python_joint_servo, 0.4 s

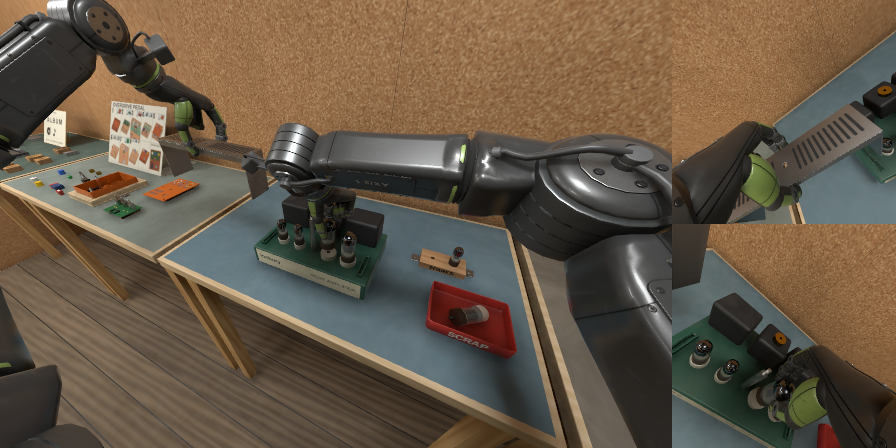R joints 114 -10 -95 75 -102 93 -87, 481 132 144, 0 -5 -100, 98 -17 1, 23, tips 16 25 124, 24 64 125, 6 62 125, -10 43 56, -22 42 51. L joints 130 60 -99 69 100 -83 0, 534 428 284, 0 0 -100, -98 18 0, 51, tips 15 -13 124, 24 -79 126, 6 -80 125, -10 -43 55, -22 -42 51. Torso joints 321. Camera 107 24 444, 78 19 -60, 24 -97 0
right.servo_j([1.991, -0.169, -1.656, 1.318, -1.780, 1.616, -1.525])
right.gripper.move(0.023)
right.move_thumb(0.016, 0.025, 0.124)
right.move_index(0.024, 0.064, 0.125)
right.move_middle(0.006, 0.062, 0.125)
right.move_ring(-0.010, 0.043, 0.056)
right.move_little(-0.022, 0.042, 0.051)
left.servo_j([2.261, 1.039, -1.734, 1.197, 1.741, -1.449, -0.003])
left.gripper.move(0.051)
left.move_thumb(0.015, -0.013, 0.124)
left.move_index(0.024, -0.079, 0.126)
left.move_middle(0.006, -0.080, 0.125)
left.move_ring(-0.010, -0.043, 0.055)
left.move_little(-0.022, -0.042, 0.051)
torso.move(0.321)

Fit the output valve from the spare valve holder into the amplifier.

right.servo_j([1.943, -0.190, -1.644, 1.309, -1.836, 1.655, -1.531])
right.gripper.move(0.009)
right.move_thumb(0.018, 0.055, 0.114)
right.move_index(0.022, 0.049, 0.120)
right.move_middle(0.005, 0.046, 0.118)
right.move_ring(-0.011, 0.042, 0.057)
left.servo_j([2.261, 1.038, -1.734, 1.197, 1.741, -1.450, -0.002])
left.gripper.move(0.036)
left.move_thumb(0.015, -0.026, 0.123)
left.move_index(0.023, -0.072, 0.125)
left.move_middle(0.006, -0.074, 0.124)
left.move_ring(-0.011, -0.042, 0.056)
